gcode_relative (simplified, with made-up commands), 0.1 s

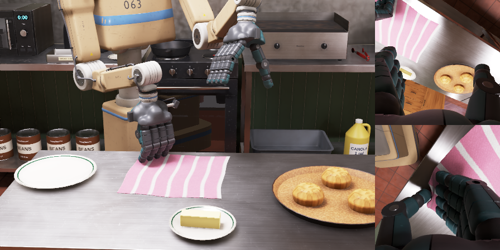R 437 -225 928, 3 1 -100, 99 -11 2, 9, tips 0 -28 180, 43 7 184, 14 7 184, -14 7 184, -43 7 184. L 623 8 1169, 19 -25 -95, 30 94 -19, 156, tips 0 97 180, 43 -93 183, 14 -93 183, -14 -93 183, -43 -93 183. Camera 1706 -1188 1592, -70 62 -34, 67 75 -1

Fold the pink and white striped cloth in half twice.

T1 G91 G1 X0.0 Y0.0 Z0.0 A0.0 B0.0 C0.0 S1.8
T1 M100 (thumb) 0.0 1.8 -0.1
